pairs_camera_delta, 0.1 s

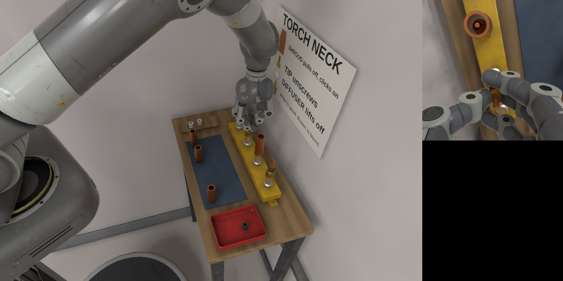R 132 -63 890, 3 69 72, -100 3 1, 8, tips 0 -13 175, 30 -5 173, 0 19 179, -30 -4 173. Base. Camera 1611, -3 -69 -73

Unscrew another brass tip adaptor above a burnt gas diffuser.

position x=-3 y=+0 z=-1 rotation rx=+0.0 ry=+0.2 rz=+0.0 grip=-8 thumb thumb_x=+0 thumb_y=+11 thumb_z=-5 index index_x=+0 index_y=+0 index_z=+0 middle middle_x=+0 middle_y=-14 middle_z=-5 ring ring_x=+0 ring_y=+0 ring_z=+0 | base forward=+0 left=+0 turn_left=+0.0
